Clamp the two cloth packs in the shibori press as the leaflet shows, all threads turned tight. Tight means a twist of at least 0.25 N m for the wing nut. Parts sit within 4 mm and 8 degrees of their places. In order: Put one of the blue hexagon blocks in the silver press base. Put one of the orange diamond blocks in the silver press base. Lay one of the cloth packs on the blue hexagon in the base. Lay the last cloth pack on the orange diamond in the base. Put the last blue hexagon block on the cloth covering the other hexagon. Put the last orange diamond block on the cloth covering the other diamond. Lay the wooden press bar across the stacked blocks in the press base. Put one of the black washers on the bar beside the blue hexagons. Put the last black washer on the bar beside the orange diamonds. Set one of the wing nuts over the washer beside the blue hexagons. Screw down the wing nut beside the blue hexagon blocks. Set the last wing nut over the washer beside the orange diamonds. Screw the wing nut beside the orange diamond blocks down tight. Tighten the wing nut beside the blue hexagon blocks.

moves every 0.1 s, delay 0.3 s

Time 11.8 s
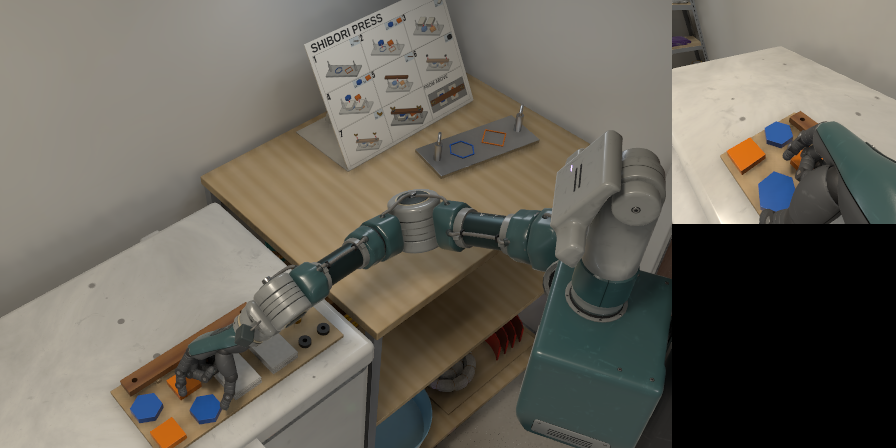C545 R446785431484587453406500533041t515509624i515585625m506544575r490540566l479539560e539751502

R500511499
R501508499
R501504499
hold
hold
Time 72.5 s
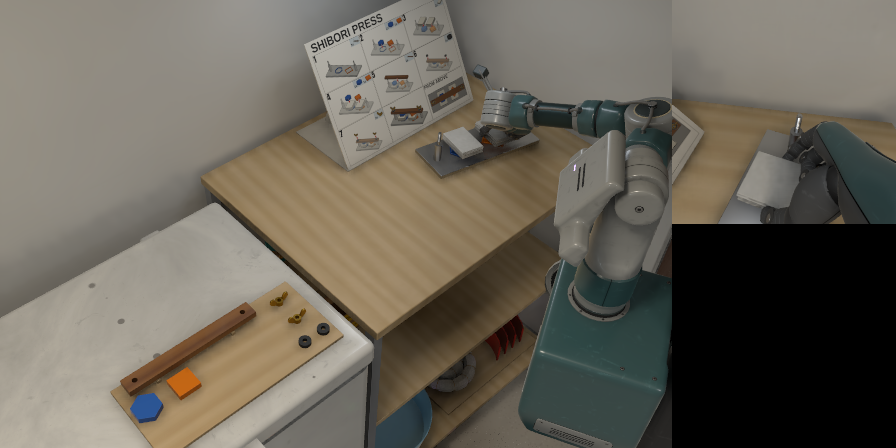C545 R596786615477587544588500547036t515512624i514579625m506545563r490543556l478542550e644719528

Rt500499500i500501500
Rt500499500
Rt500498500i500502500
Rt500498500i500502500
Rt500495500i500507500m500499502r500499501l500499501
Rt500493500i500509500m500499505r500499502l501497503
Rt500495500m500498507r500498506l500498504
Rm500499507r500499504l501498506
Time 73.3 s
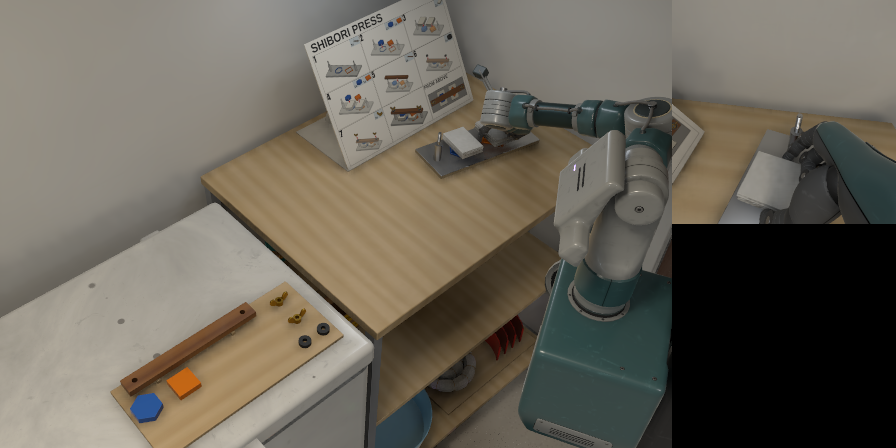C545 R596786615476587544588500547040t515508624i514582625m506545563r490543556l478542550e644719528

Rm500500506r500497504
Ri501500500r500499505l501500504
Rl500500502
Rm500500501r500501503l500500502
Rm500500501
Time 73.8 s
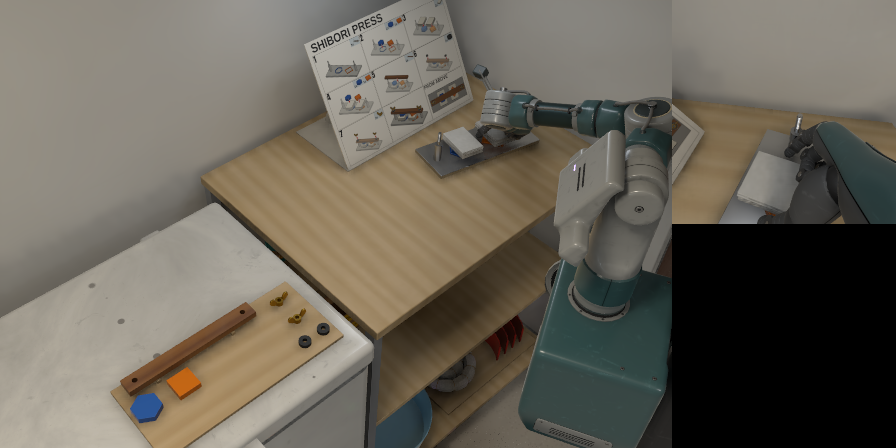C545 R596786615476587544588500547049t515503624i514591625m506543572r490540562l479539557e644719528

R501499498r500500501
hold
hold
hold
R500495499
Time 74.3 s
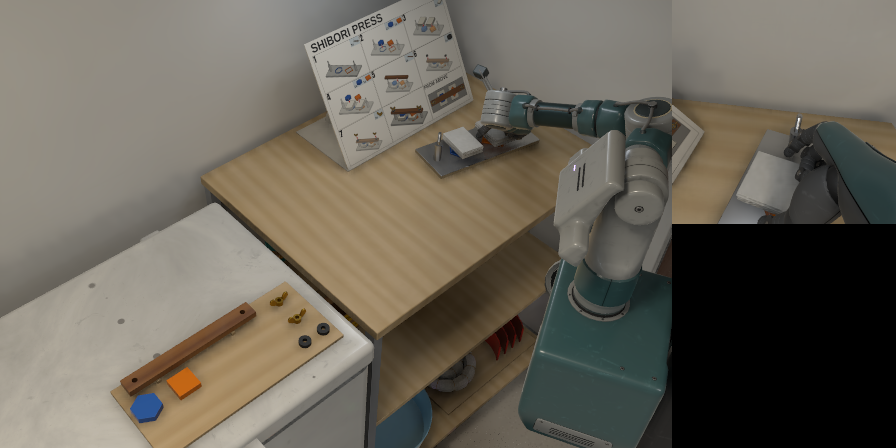C545 R596785615476587544588500547049t515503624i515590625m506544574r490540566l479539559e645719528

R500489498
R497480495500497500500
R492474490500492499500
R480476476500488498500
R466482461501485498500
R456488452502484497500
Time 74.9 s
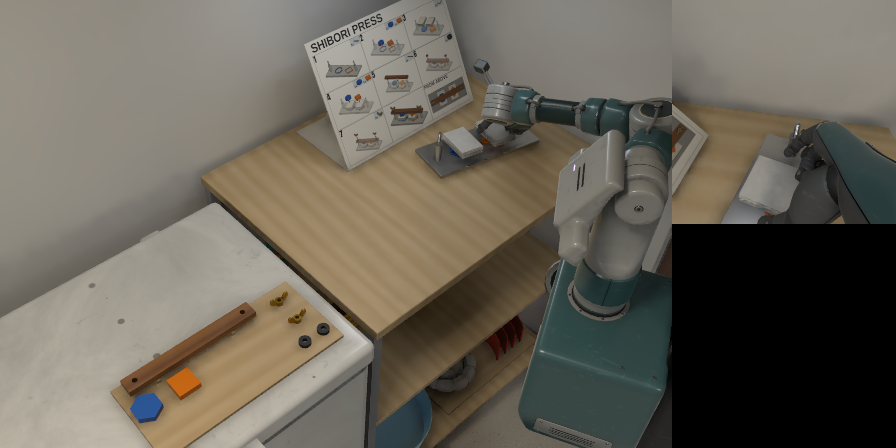C545 R595779613475587543586500551049t515503624i515590625m506544574r490540566l479539559e647719526

R453491450502484497500e498502502
R452494449502484497500e493504505
R452495449502484497500
R452496449502483496500
R452496449502483496500
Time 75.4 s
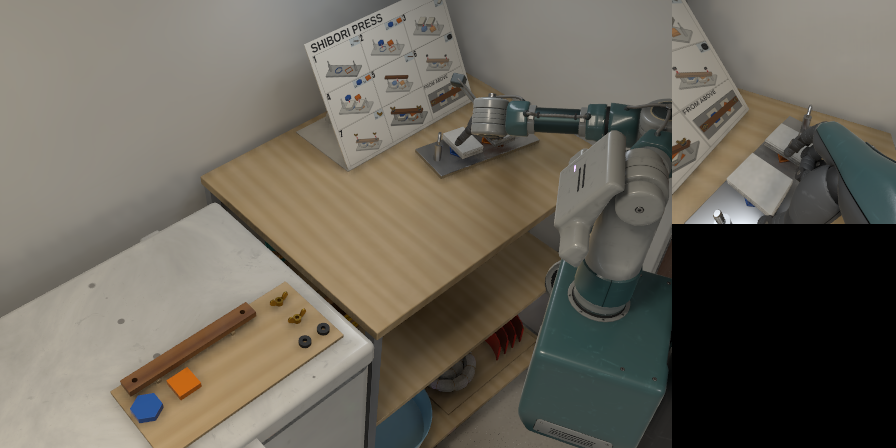C545 R573772590468587537569494573049t515503624i515590625m506544574r490540566l479539559e648719526

R453496448502484497500
R453496448502484497500
R453496449501484497500
R452496449501484497500
R452495449502484497500
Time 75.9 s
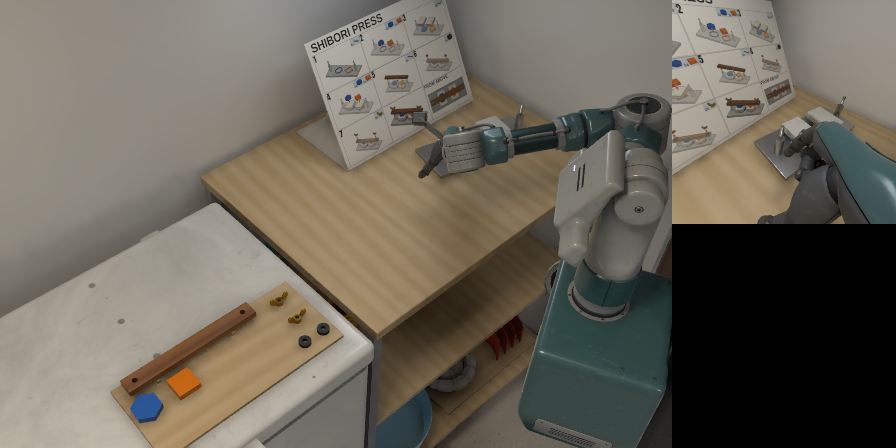C545 R548770564464588531544487589049t515503624i515590625m506544574r490540566l479539559e636720532

R452496448502483497500
R453497448502483497500e447504508
R453498448501484496500e443500505
R453498449501484496500
R452500449501483496500
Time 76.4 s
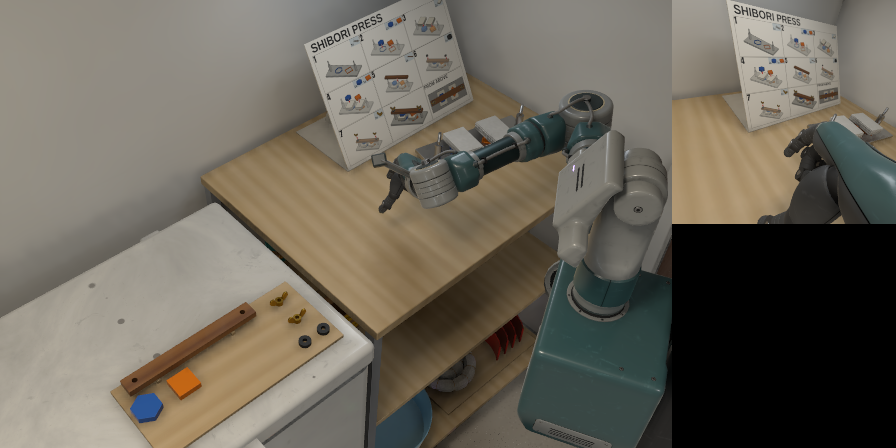C545 R523769537461590522516483597049t515503624i515590625m506544574r490540566l479539559e611723539

R453502449501483497500e444503492
R453503449500482497500e448502489
R453504449500482496500e449500486
R453505449500481495500e450500482
R452506449500481495500e453501480
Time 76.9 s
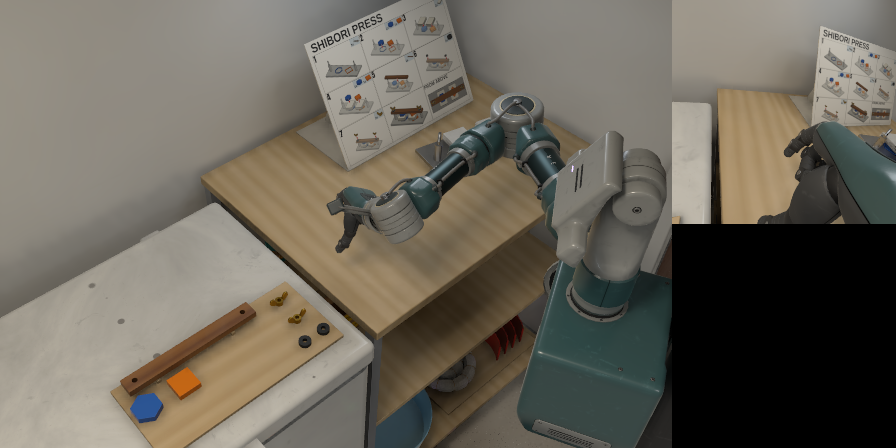C545 R498770511463592512485481597049t515503624i515590625m506544574r490540566l479539559e580724537

R452506450499481496500e457501478
R453507449499480496500
R453507449499480496500
R452507450500480495500e462502470
R452507450500480495500e463500467
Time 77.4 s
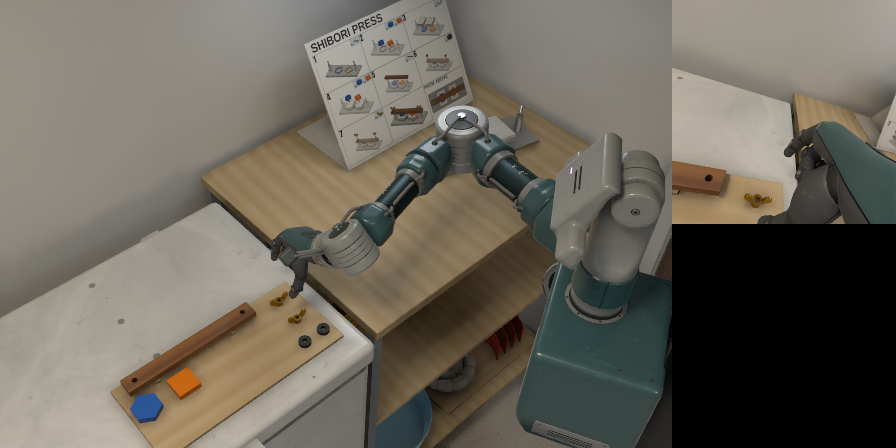C545 R473773485469595499452485586049t515503624i515590625m506544574r490540566l479539559e555724526

R452507450499480496500e465500465
R452508449499481496500e467503462
R452507450499481496500e467506456
R452506450500481496500e469504452
R453508451500482496500e473506448
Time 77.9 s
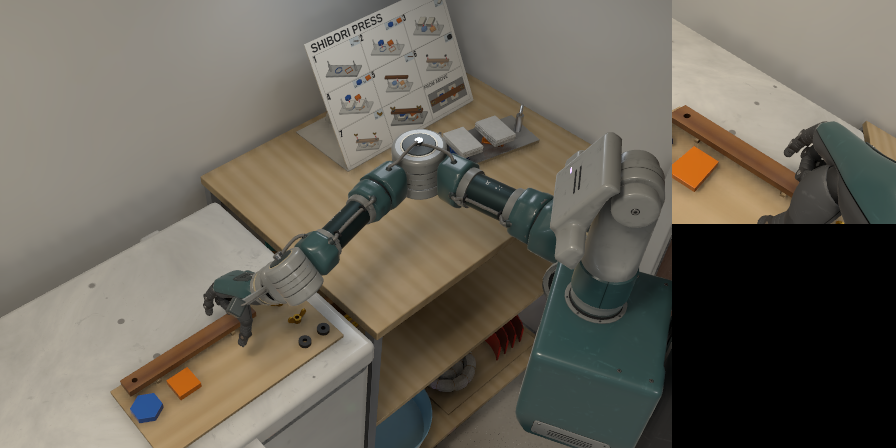C545 R448778458481598489424492564049t515503624i515590625m506544574r490540566l479539559e535725508

R455507454499483497500e474506444
R464505462499486498500
R474504473500490499500
R486501486500495500500
hold
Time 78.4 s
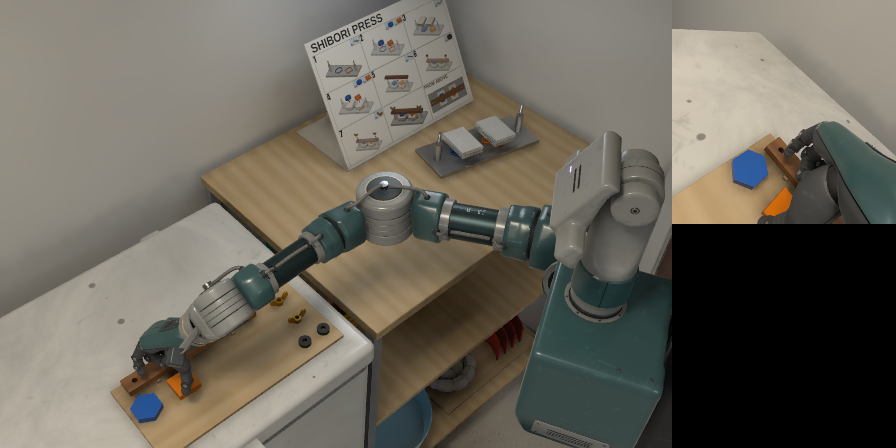C545 R425781434493598484407499537049t515503624i515590625m506544574r490540566l479539559e521727481

hold
hold
R501500501500500500500
hold
R501503500t500505500i500495500
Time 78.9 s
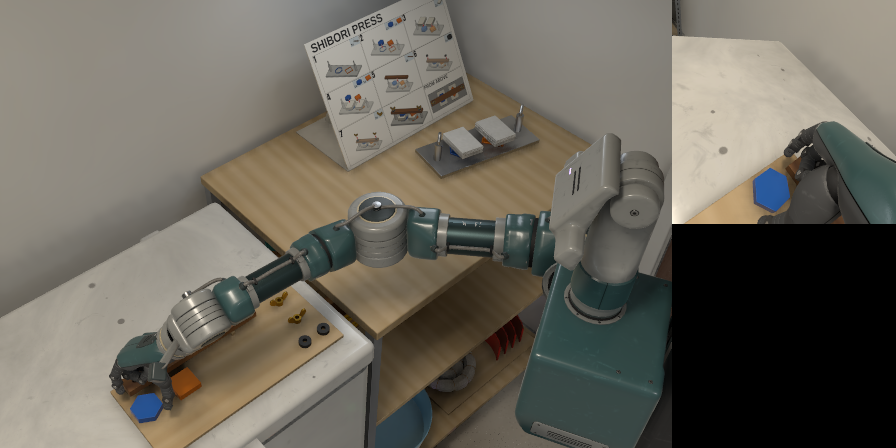C545 R421782431494598484406499533049t515503624i515590625m506544574r490540566l479539559e519728475

R500510501
R500515502i500495500
R500516501
R501513500t500507500i500492500m500500499r500500499l500500499
R502510499t500501500i500498500m499500500r499500500l501500500
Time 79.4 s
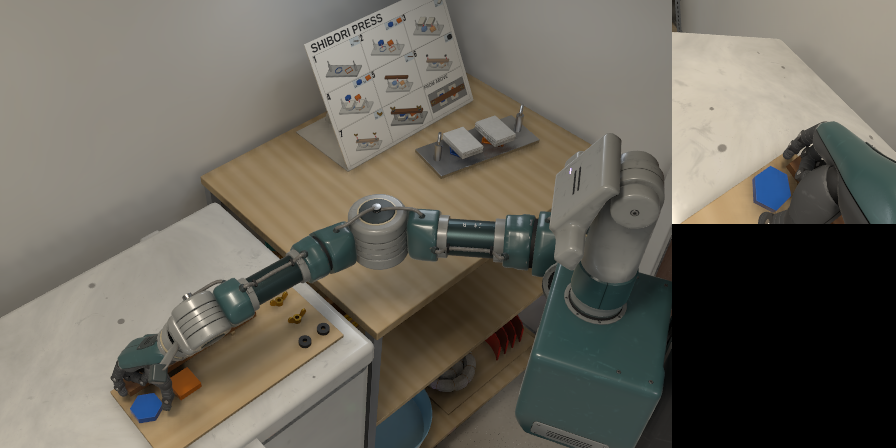C545 R421786431494598484406500533043t515507624i515586625m506544574r490540566l479539559e519730475

R501505499i499501500m500500501r500500501
Rt500498500m500500501r500500501l500500501
Ri500503500
hold
hold
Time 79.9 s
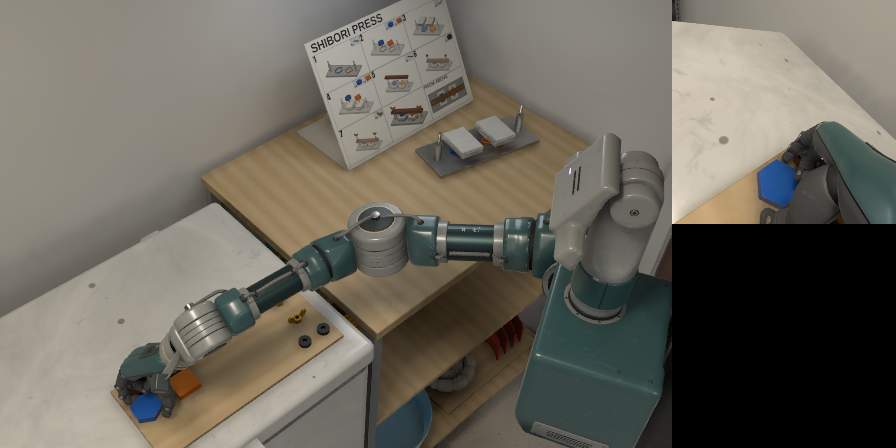C545 R421790431494598484406500533040t515509624i515584625m506544575r490540566l479539559e519732474

hold
hold
R502500501
hold
R502500500
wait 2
Rt500502500i500497500
Rt500505500i500495500
hold
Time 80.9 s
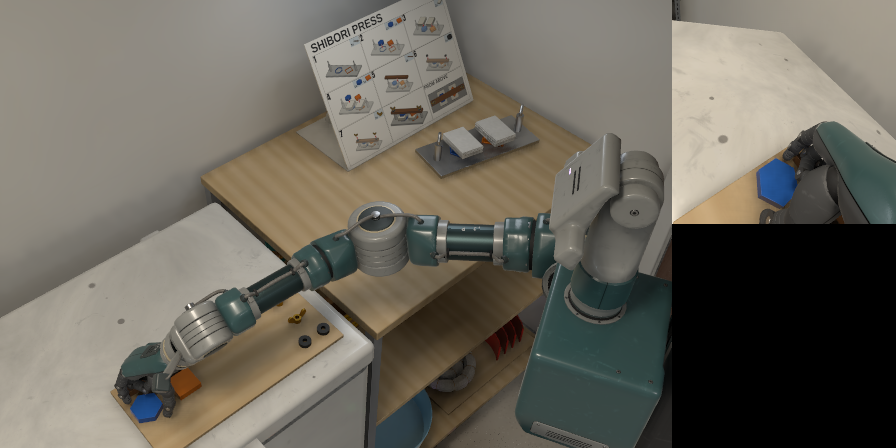C545 R421790431494598484406499533040t515509625i515585625m506544575r490540566l478539560e520733475

Ri500495500
Rt500503500i500495500
Rt500503500i500495500
Rt500503500i500495500
Rt501504500i500495500
Rm500500499r500500499
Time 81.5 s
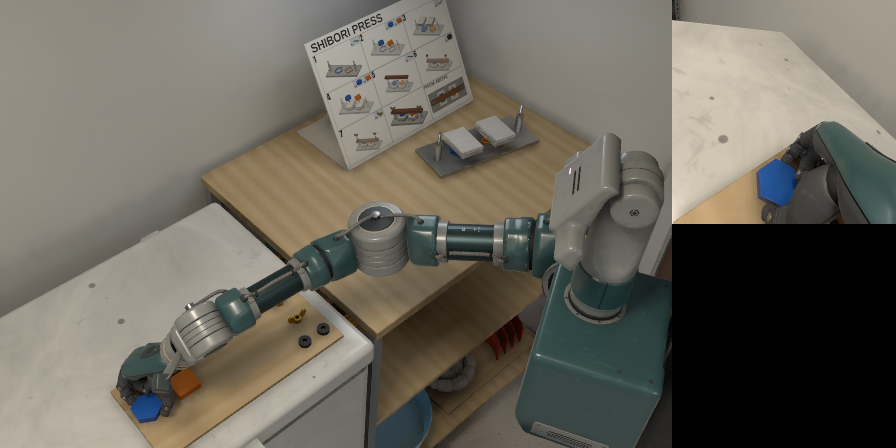C545 R421790431494598484406499533030t515515625i515576625m506544575r490540566l478539560e520733475

Rt501510498i501491498m500500497r500500497l501501498
Rt501517497i502484497
Rt501517497i502484496m500500497r500500497l501500497
Rt501518497i502482496m500500497r500500497l501500497
Rt501518497m500500497r500500497
Rm500500497r500500497l500500498
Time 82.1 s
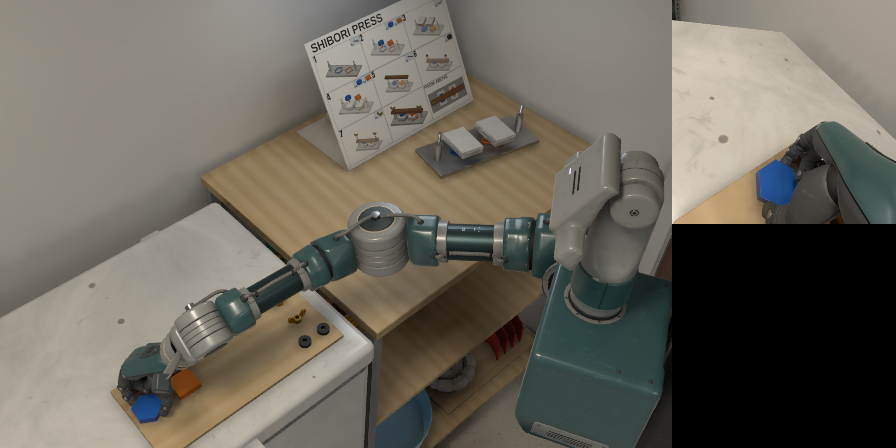C545 R421790431494598484406499533027t515517624i515574625m506544572r490540564l479540558e520733475

Rm500500497r500500497l500500498
hold
R501497500500501500500m500500497r500501497l500501498
R502486500500502500500
R504473501500503500500m500500497l500501498
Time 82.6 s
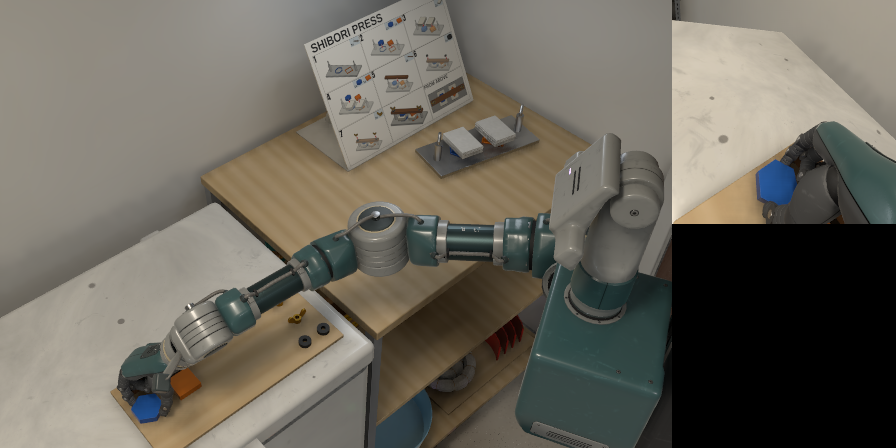C545 R421790431494598484406499533027t515517624i516574625m506544567r490540560l479540554e520733475

R514465513501507502500e503479522
R527465527502511504500m500501498r499501499e511478541
R538471540502514506500e519480554
R544478546502515506500r500501499l500501499
R547486549503515506500
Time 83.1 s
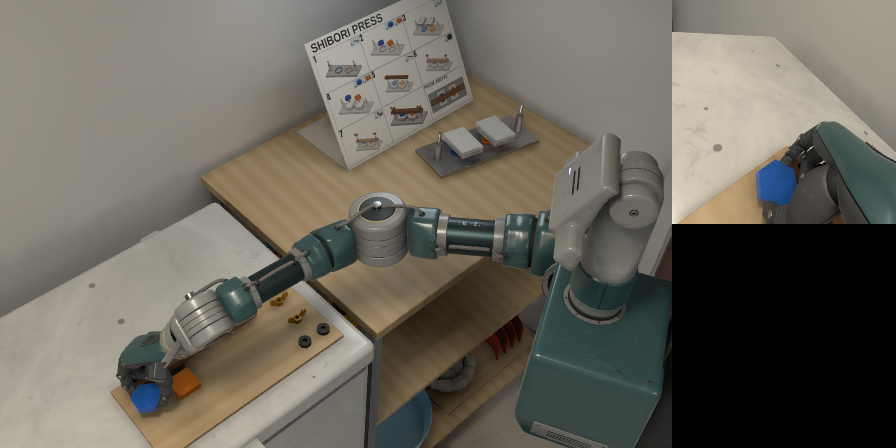C545 R424780435491598485408497540027t515517624i516574625m506544564r490541557l478541552e522725484

R547487548503515507500r500502499
R547492548504516507500e531496543
R547492548504516507500e532495538
R546493548504516507500e534497536
R547493548503515507500e537500534
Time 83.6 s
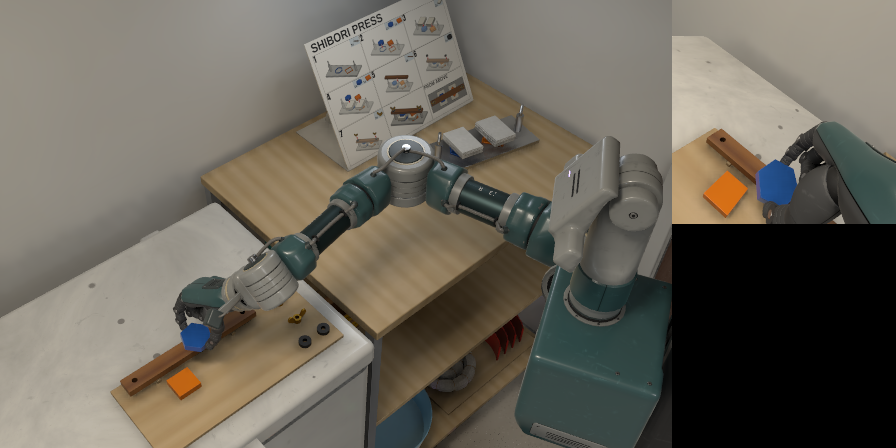C545 R446770459475597494423484562028t515517624i516574625m506545563r490542556l478542551e537721510

R547493549503515506500e538501531
R546493549503516506500e540500529
R546493548504516507500e541500526
R546493548503516506500e544500524
R546494549502515505500e548501522
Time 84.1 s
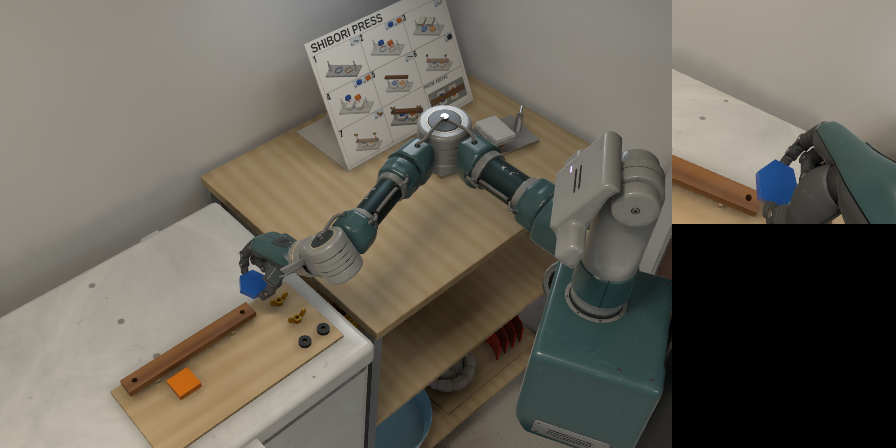C545 R470765485463593508446471579028t515517624i516574625m506545563r490543556l478542551e556719527

R546495549501515504500e551501520
R546496549501515503500e553501517
R545496548499514502500e556500513
R545498549498514502500e559500510
R545498549497513501500e560500505
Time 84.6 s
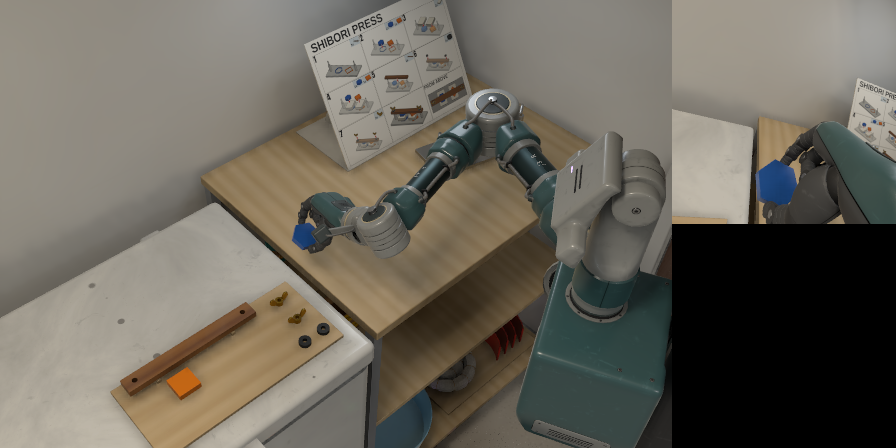C545 R493762511458588522472464589028t515517624i516574625m506545563r490543556l478542551e581720537

R544500549496513499500e560501501
R544500549494513499500e557501497
R544502549493513498500e555500493
R544501549493513497500
R544502550493513497500
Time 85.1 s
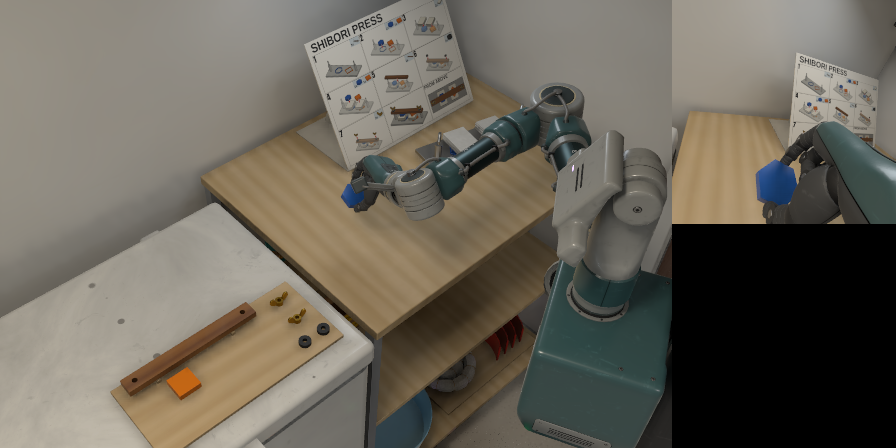C545 R516761538463589527495469595028t515517624i516574625m506545563r490543556l478542551e612720539

R544502550492513497500
R544502550492513498500
R544502549493513498500
R544502549493513497500e523503490
R544503550493513497500e517503492
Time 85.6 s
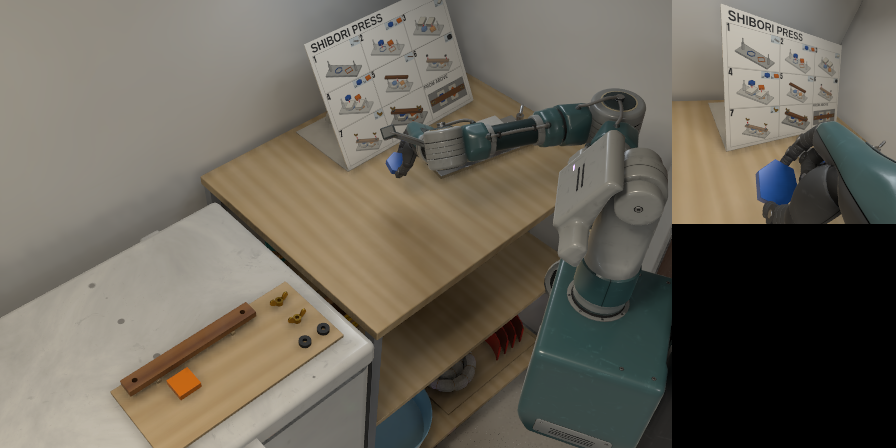C545 R540763564472594521516483597028t515517624i516574625m506545563r490543556l478542551e634720533

R544504550493513497500e512502493
R544505549493513498500e506500496
R542510546493513498500e501500499
R537515540494512498500e496500501
R523521525497509498500e493500503
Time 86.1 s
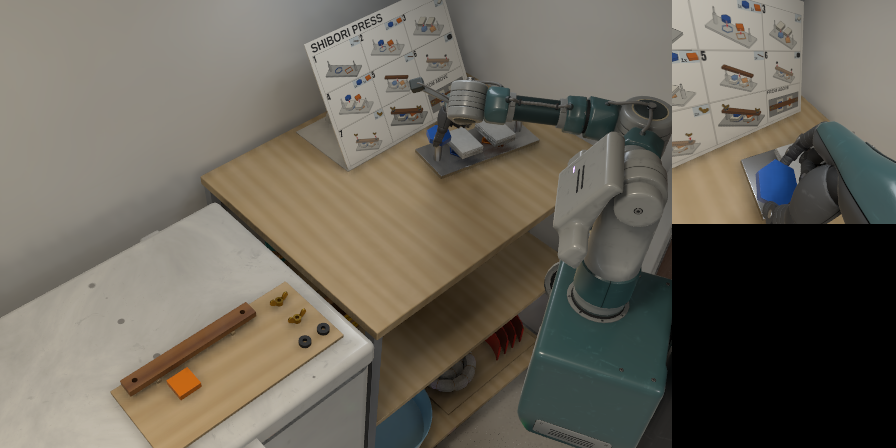C545 R563765590481597514538494592028t515517624i516574625m506545563r490543556l478542551e642720530

R510523511499507499500
R502516501
hold
hold
hold
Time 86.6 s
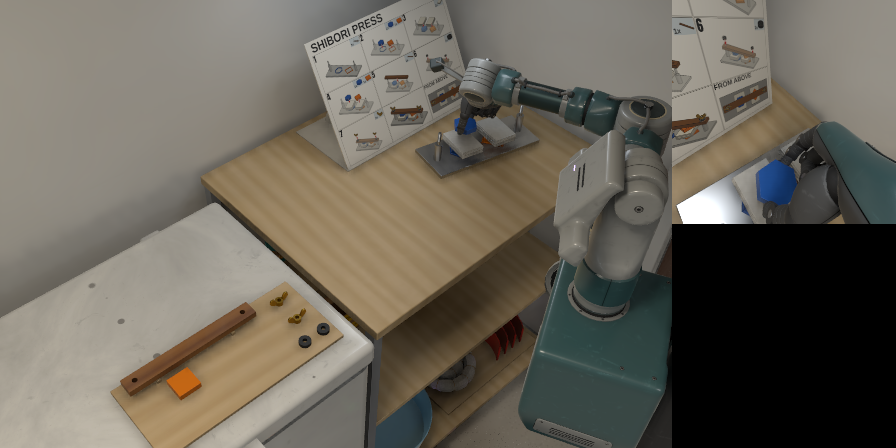C545 R576775605485599509553500585028t515517624i516574625m506545563r490543556l478542551e640720531

R500499499
hold
R500502498
R500506497
R500509497500501500500
R500509498
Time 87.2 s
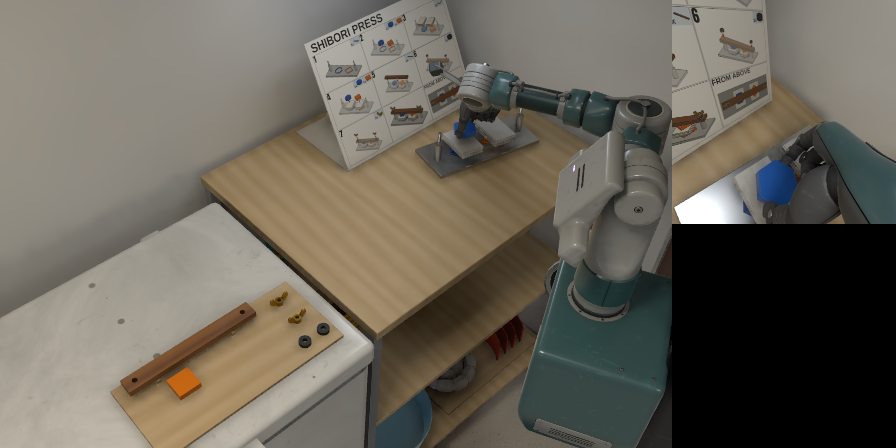C545 R576776604485598509553500585028t515517624i516574625m506545563r490543556l478542551e640720531

R500508499
R500505499
R501503499
hold
hold
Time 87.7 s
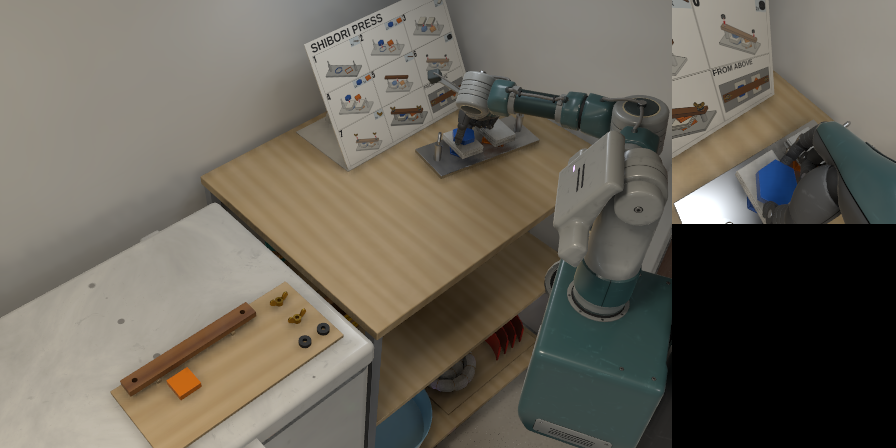C545 R576781604485598509554500584028t515517624i516574625m506545563r490543556l478542551e639720531

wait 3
R500498498
hold
hold
R500499498
hold
Rt502514498i501487498
Rt500505500i500496500
Rt500499500i500501500
Rt500498500
